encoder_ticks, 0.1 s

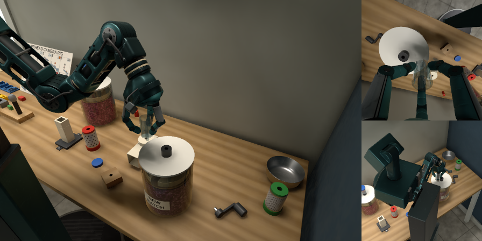R joints 100 32 105 -20 -102 -159, -36 -458 296, 1 2 -100, 66 75 2, 29, tips 0 -22 151, 20 12 152, -20 12 152. Torso joints 780. Base. Camera -533 -532 671, 81 -3 -58, -4 -100 0
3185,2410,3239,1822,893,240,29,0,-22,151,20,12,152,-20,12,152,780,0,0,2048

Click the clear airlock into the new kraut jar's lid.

3188,2469,3118,1820,964,267,14,0,-4,143,-4,-2,137,4,-2,138,780,0,0,2048
